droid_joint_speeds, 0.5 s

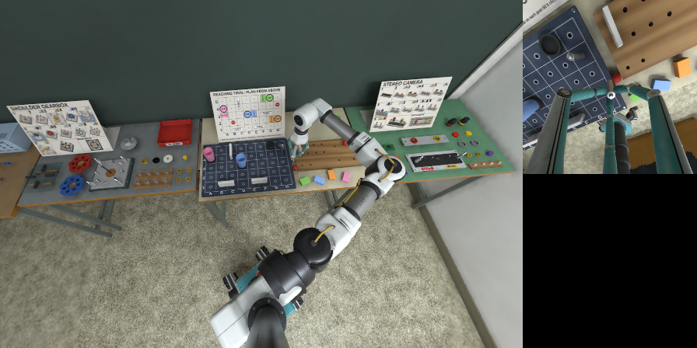R joints 80 88 -74 94 -90 93 2, 428 -527 139, 0 0 -100, -100 -5 0, 11, tips 0 -11 199, 12 7 199, -9 5 199. Torso joints 345. Base. Head -36 62. Camera 62 -51 1031, 38 -27 -89, -59 -81 0

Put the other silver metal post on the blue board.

[0.24, -0.46, -0.23, 0.03, -0.03, 0.03, 0.32, 1.00, 0.000, 0.000, 0.000, 0.000, 0.000, 0.000, 0.000, 0.000, 0.000, -0.001, 0.000, 0.000, 0.000, 0.00, 0.00]
